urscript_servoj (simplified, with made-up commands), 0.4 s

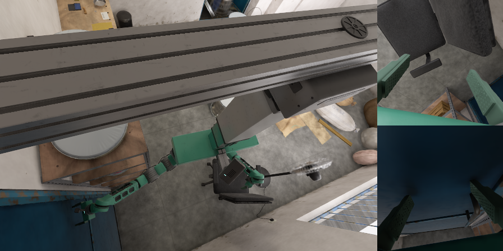R joints 70 30 44 48 144 83 -11, 219 -981 1277, 8 -81 -58, -100 -10 0, 104. L joints 20 -48 80 87 125 146 -42, 353 351 1072, 12 -2 -99, 57 -81 9, 104. Torso joints 411. Base. Camera 210 -472 2673, -30 26 -92, 26 95 18
right: servoj([1.2223, 0.5322, 0.7659, 0.8433, 2.5096, 1.4420, -0.1928])
right: rq_move(1)
left: servoj([0.3544, -0.8463, 1.3939, 1.5146, 2.1861, 2.5488, -0.7307])
left: rq_move(0)
set_torso([0.411])
set_base([0.000, 0.000, 0.0000])

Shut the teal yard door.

right: servoj([1.2320, 0.6249, 0.7027, 0.7729, 2.5383, 1.3800, -0.1658])
right: rq_move(0)
left: servoj([0.3525, -0.8461, 1.3932, 1.5152, 2.1858, 2.5484, -0.7287])
set_base([0.000, 0.000, -0.0001])
